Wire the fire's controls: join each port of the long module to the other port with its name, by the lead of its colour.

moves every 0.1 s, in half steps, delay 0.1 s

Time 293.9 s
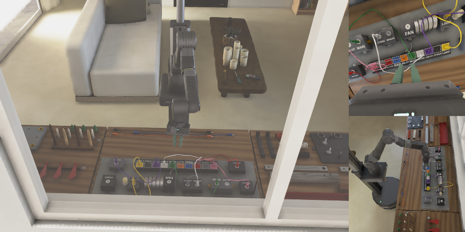C539 R505807575498600491402500518019e517702659

R445500553518468499500
R445502553518468501500
R445502553519468503500
R445502553519468503500
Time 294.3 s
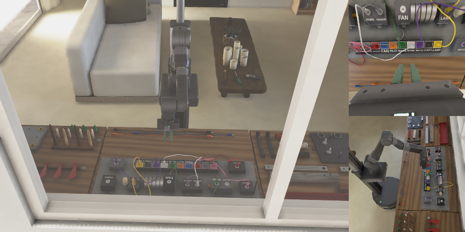C539 R492808586499600505400500493019e510700660

R445502555519468503500
R445504553519466504500
R445506553518466507500
R447506553518468507500
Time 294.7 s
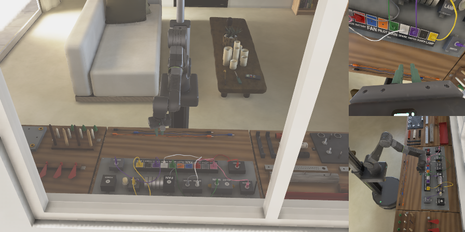C539 R480809597494598518405500468019e505699661

R447504553516468507500
R445506553516468509500
R447508553516468511500
R447508553514468512500
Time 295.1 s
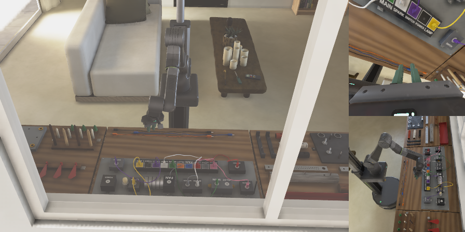C539 R468810609483595527416500446019e502699662

R447510553512468512500
R447512553513468514500
R447514553513468514500
R447516553513468514500
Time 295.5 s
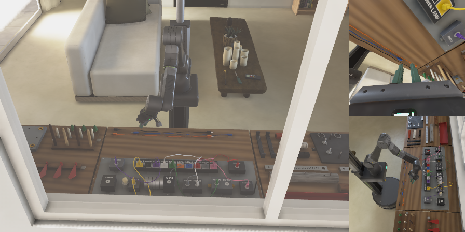C539 R456813620467589530432500427019e500697664

R449518550511466514500
R449520550509466517500
R449522550509468517500
R450526548507468517500
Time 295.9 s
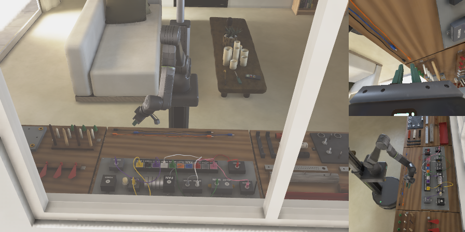C539 R444818631450582527453500412019e496697665

R452532548505468517500
R454538545505468517500
R457544541506468519500
R464550535503466518500
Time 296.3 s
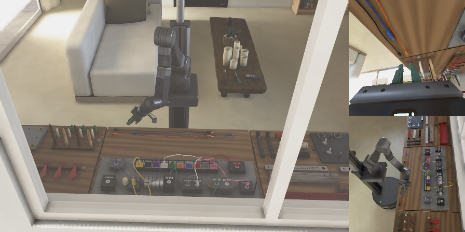C539 R433825641434574517475500403019e489699664

R473558530503468516500
R478562523501474514500
R488552512500480510500
R495536507499488504500
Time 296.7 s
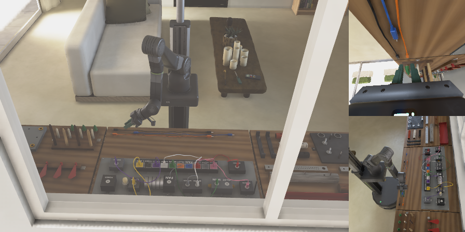C539 R427839647424565504496501400019e474709659

R498516502
hold
R502498502
hold
R498500500500500502500
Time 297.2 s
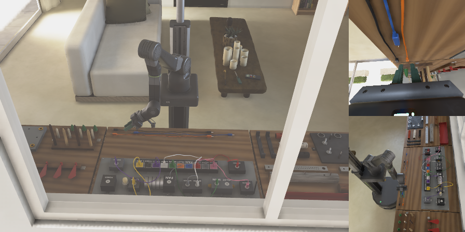C539 R427842647424565501499500400019e470714657

R484504501
R468510502500502500500
R454516503500504500500
R445518502500506500500
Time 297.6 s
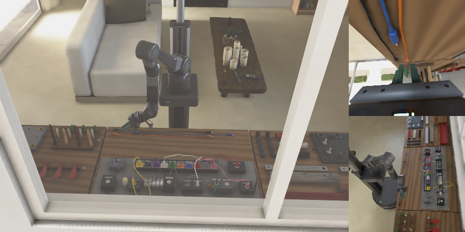C539 R422844647423564502498500400019e466716657

R445520502500506500500
R452522503
R468526502498502500500
R486528503
